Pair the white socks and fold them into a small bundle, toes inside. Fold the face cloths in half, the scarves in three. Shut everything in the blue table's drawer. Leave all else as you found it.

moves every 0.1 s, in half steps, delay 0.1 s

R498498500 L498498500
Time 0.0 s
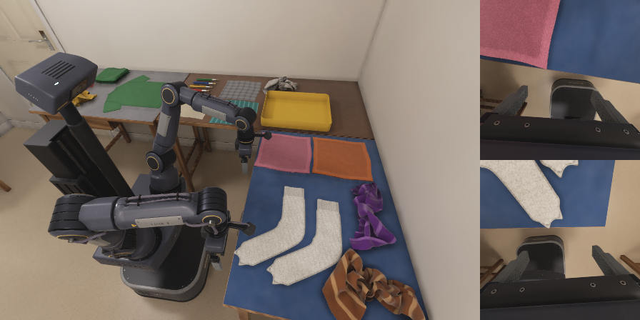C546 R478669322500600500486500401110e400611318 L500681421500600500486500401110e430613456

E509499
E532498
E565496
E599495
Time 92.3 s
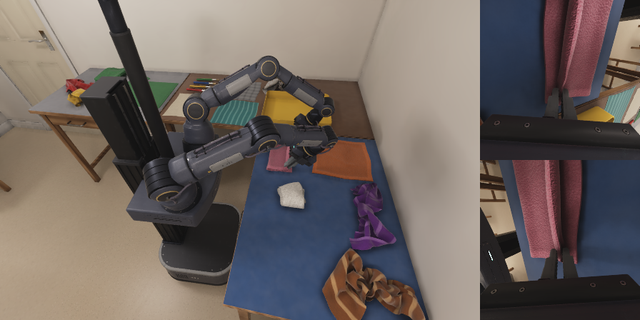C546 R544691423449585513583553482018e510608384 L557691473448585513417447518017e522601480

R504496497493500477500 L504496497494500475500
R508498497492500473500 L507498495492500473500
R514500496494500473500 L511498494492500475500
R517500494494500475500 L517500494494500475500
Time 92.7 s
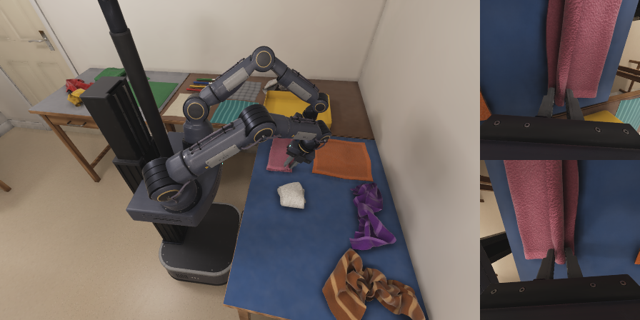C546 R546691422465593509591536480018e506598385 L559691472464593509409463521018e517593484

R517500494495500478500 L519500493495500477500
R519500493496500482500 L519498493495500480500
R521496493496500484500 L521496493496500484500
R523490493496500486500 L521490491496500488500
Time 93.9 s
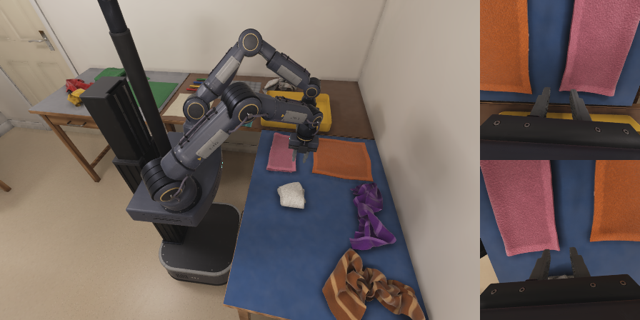C546 R556678420499600500598501478033e495583387 L569678470499600500403499523033e505579488

hold
hold
hold
R498498500
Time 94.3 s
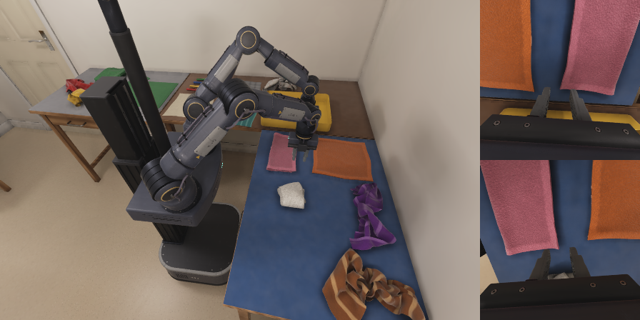C546 R556677420500600500598500478033e494582388 L569678470500600500403500523033e504578488

R498488500e502494500 L498490498e503496504
R498474498e500478500 L498474498e503480504
R498458498e500462498 L498456498e500462500
R498448498e500454498 L498446498e498454498
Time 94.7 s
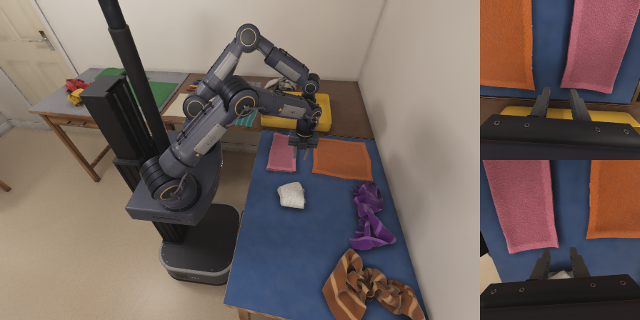C546 R556673420500600500598500478033e494577388 L569673469500600500403500523033e504574489

R498442498e500452498 L498442498e498452500
R498446498e500454498 L500448498e500454500
R498454498e502458500 L498456500e502458500
R498454498e502458500 L498454498e502458500
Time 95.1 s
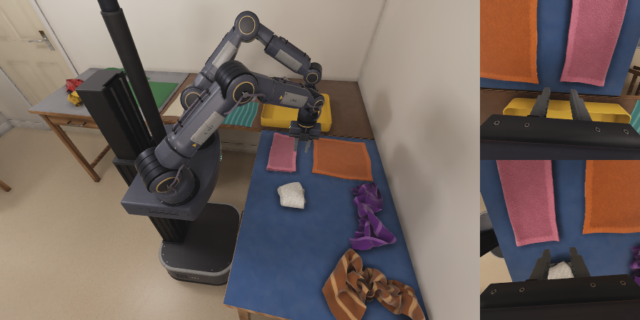C546 R556662420500600500598500478033e493567387 L569662469500600500403500523033e504564489

R498460498e502460502 L498458498e502458500
R498474498e505468503 L498472498e506468499
hold
hold
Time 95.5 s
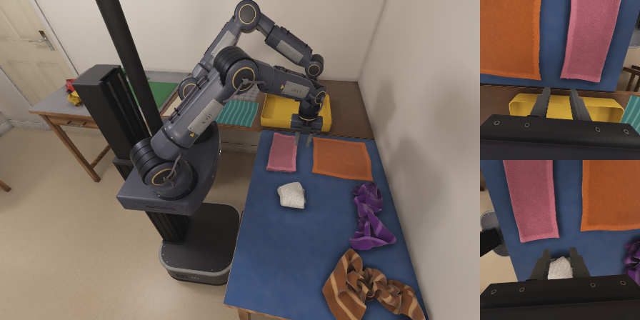C546 R556656420500600500598500478033e494561388 L569656469500600500403500523033e504557489

hold
hold
hold
B498500500
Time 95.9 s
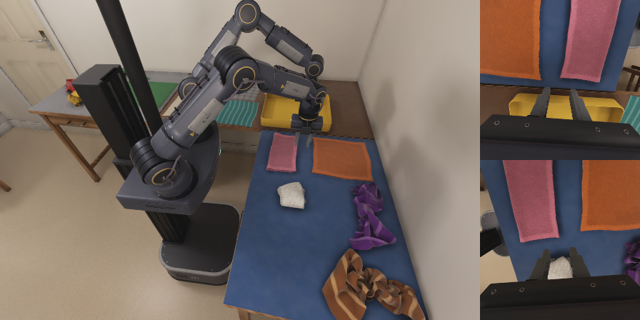C546 R556656420500600500598500478033e494561388 L569656469500600500403500523033e504557489

B489500500
B476500500
B461500500
B449500500
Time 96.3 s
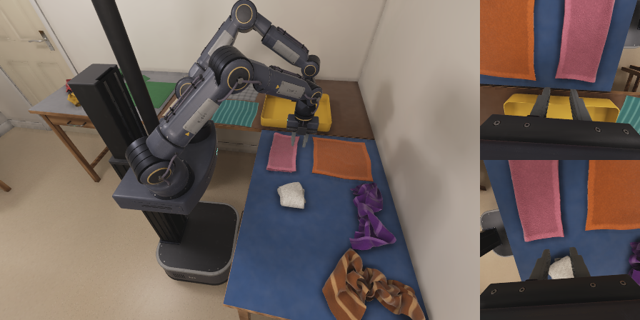C546 R547656421499600500598501478033e485560389 L560656471499600500403499523033e495557490

B441500500
B439500500
B437500500
B442500500
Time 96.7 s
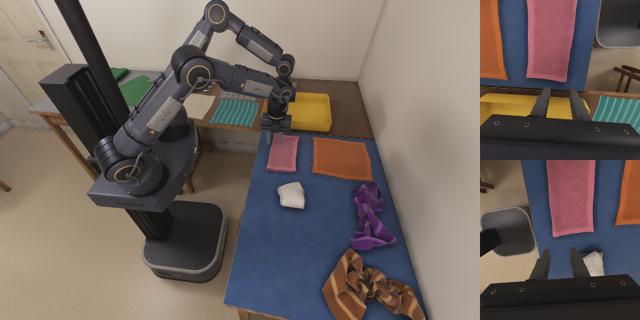C546 R522656424500600500598500478033e460561393 L535656474500600500403500523033e470557494

B450500500
B460500500
L502502498500500500500 B473500500
B488500500
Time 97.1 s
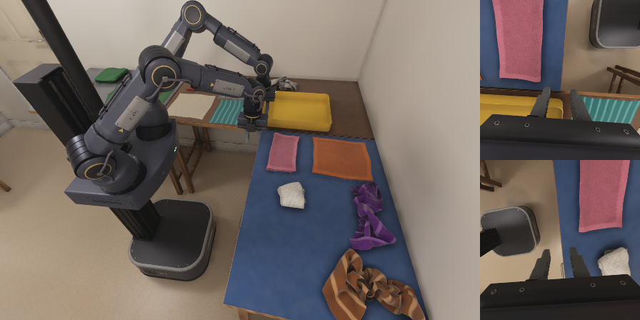C546 R504656427500600500598500478033e443561395 L517656477500600500403500523033e453558496

hold
hold
hold
hold
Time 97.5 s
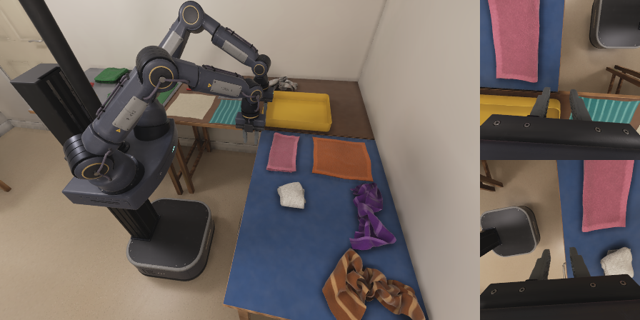C546 R504656427499600500598501478033e442561395 L517657477500600500403500523033e452558496

hold
hold
hold
R492500489499498496500 L498498498
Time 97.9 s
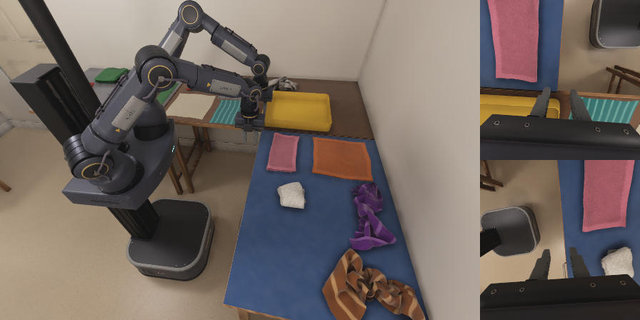C546 R504656427500600500598500478033e442561395 L517657477500600500403500523033e452557496

R487502476499498490500
R481506462500496486500
R475510453500494482503
R467514440497492476500
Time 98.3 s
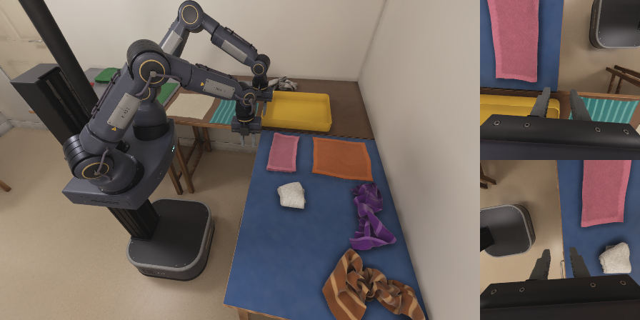C546 R501658420509600499598491481033e437555392 L517656477500600500403500523033e452557496

R462518431496490470505
R462522429498490468500
R464526428498490468500
R466528432498490468500
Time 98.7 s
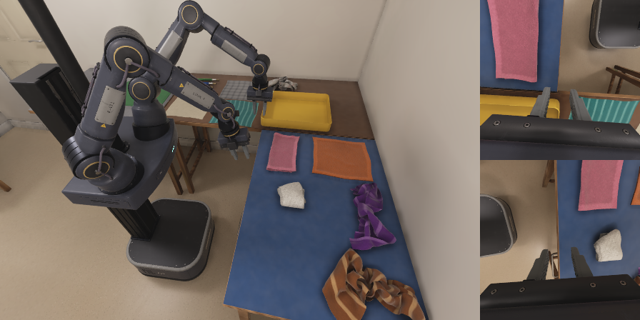C546 R493663406530595498595470488038e428546389 L517656477500600500403500523033e452557496

R469528434498490468503
R471530437498490468500
R474532443496490468500
R476534447496490468500
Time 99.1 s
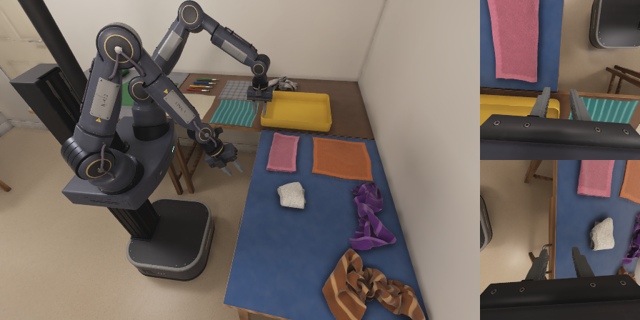C546 R487669393551586500586449496041e424548401 L517656477500600500403500523033e452557496

R481530452498492470500e526560571
R490516469499494480500e532532514
R496504486499498492503e527498462
R500498498e522482438
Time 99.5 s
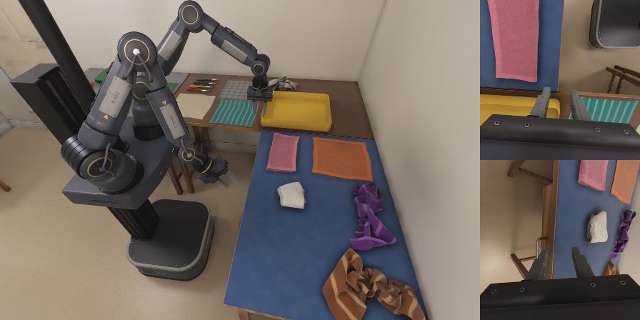C546 R485673386563578501578437500041e430554406 L517656477500600500403500523033e452557496

Re519482435
Re519486433
R498500500500500500503e519490433
Re519492433
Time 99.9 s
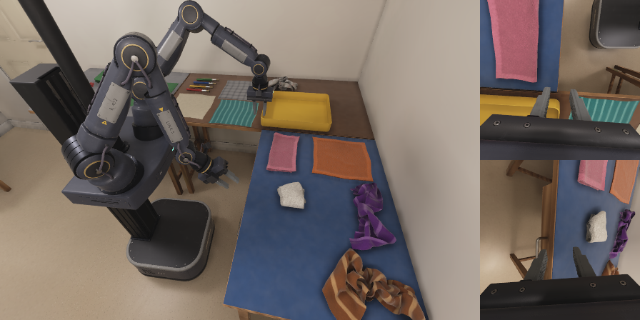C546 R485673386563578500578437500044e433551393 L517657477500600500403500523033e452557496

Re519496431
Re517498431
Re516502429
Re516506429
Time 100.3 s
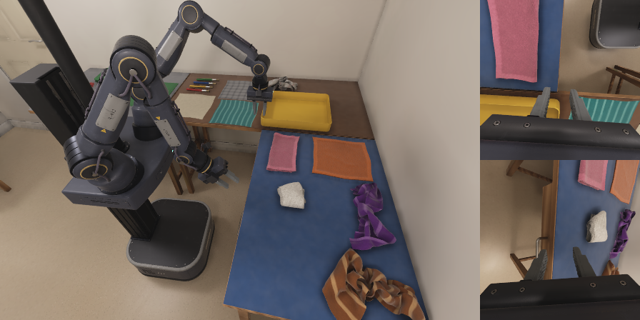C546 R485673387563578500578437500044e437551379 L517657477500600500403500523033e452557496

R498498498e516510427
Re516514425
Re516520423
Re515524421
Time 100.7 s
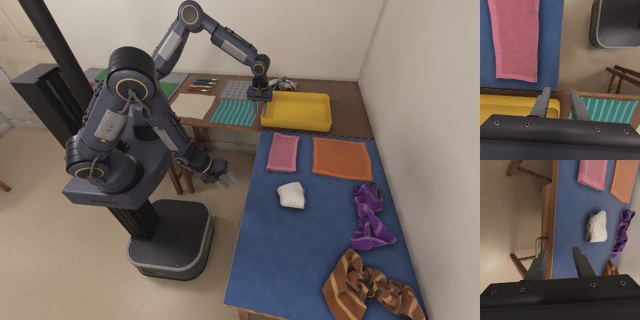C546 R485673386563578500578437500044e440553363 L517656477500600500403500523033e452557496

Re514528423
Re511534422
Re511542422
Re509546422
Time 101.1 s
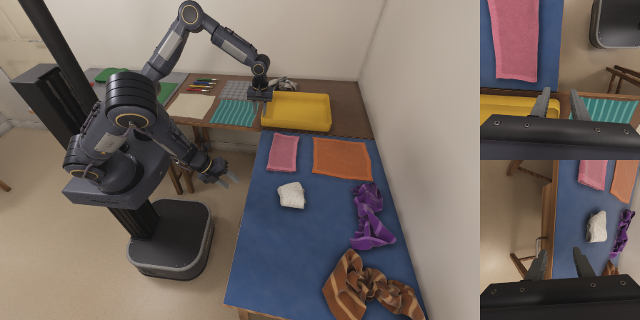C546 R485673386563578500578437500044e442560347 L517657477500600500403500523033e452557496

R498502498502498498500e509554422
R496514482500496488500e512566430
R491528467499494476500e519580435
R489538461502492469500
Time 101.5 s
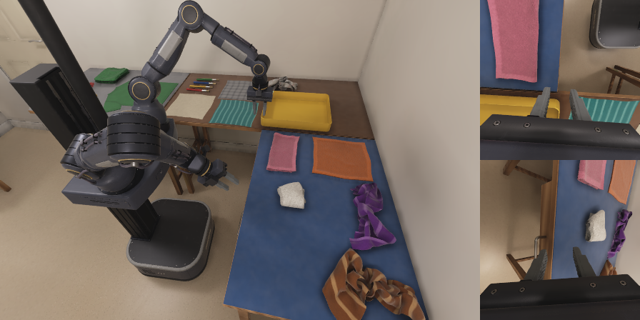C546 R485676383569573501573431502044e445573332 L517657477500600500403500523033e452557496

R489540461504492467500
R487544461505492467500
R489546467505492467500
R490550469504492467500
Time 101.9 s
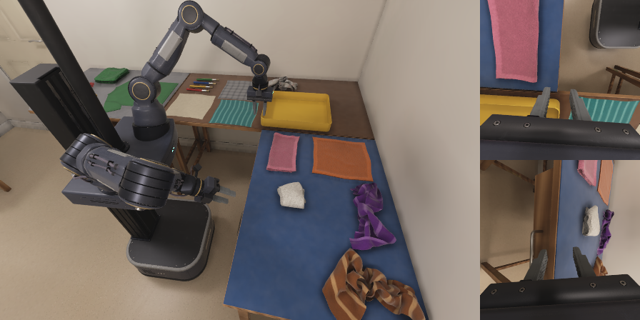C546 R483686375583555508555416503044e447595321 L517656477500600500403500523033e452557496

R490552469503492465500e488614457
R490556471503492465500e479614465 Le504502499
R492558473504492467500e476608473
R493560477504492467500e480602489
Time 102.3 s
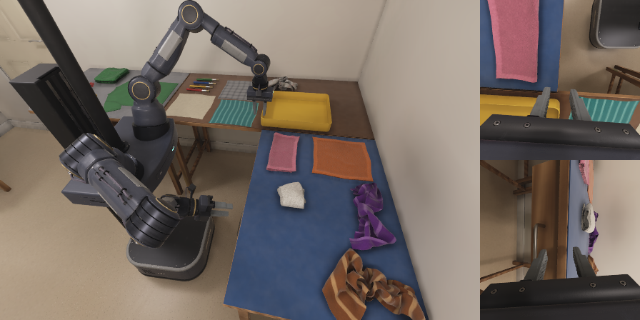C546 R481698369593533513533406503044e443619313 L517656477500600500403500523033e452557496

R493562479504492467500e477600495
R494556483504492471500
R494550487503494477500
R497536492502496484500
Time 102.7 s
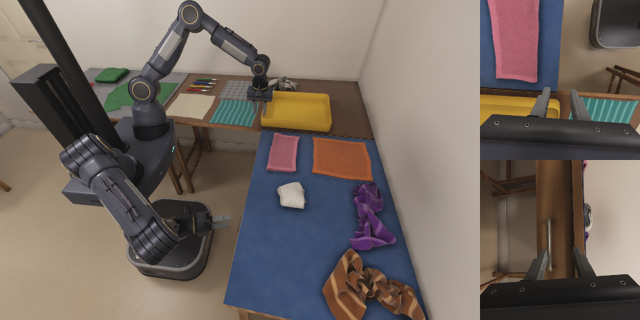C546 R480710365597513519513401502044e439637313 L517656477500600500403500523033e452557496

R497526494500498488500
R499514496501498492500
hold
hold
